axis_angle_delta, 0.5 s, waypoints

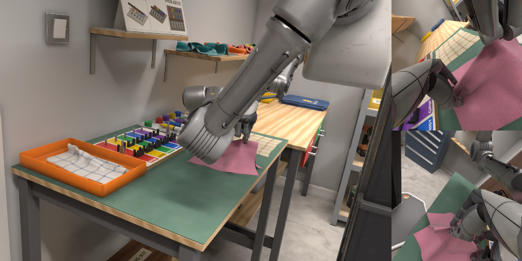R 302 -128 92, 0 0 -100, 6 100 0, 1, tips 15 26 133, 21 37 128, 7 48 67, -11 47 60. L 431 -152 22, 1 -1 -100, 6 100 -1, 17, tips 14 -25 134, 16 -70 135, 7 -47 80, -11 -43 71. Base. Camera 12 886 434, 40 -87 -29, -89 -45 11

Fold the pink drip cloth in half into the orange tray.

right position: 0.0 0.0 0.0; gripper: 0.0; thumb: 0.2 2.4 -0.7; index: 0.2 -1.0 -0.6; middle: 0.0 0.0 0.0; ring: 0.0 0.0 0.0
left gripper: 0.5; thumb: 0.1 -0.7 0.0; index: 0.1 1.0 0.0; middle: 0.0 0.0 0.0; ring: 0.0 -0.1 -0.1
base: 0.0 0.0 0.0
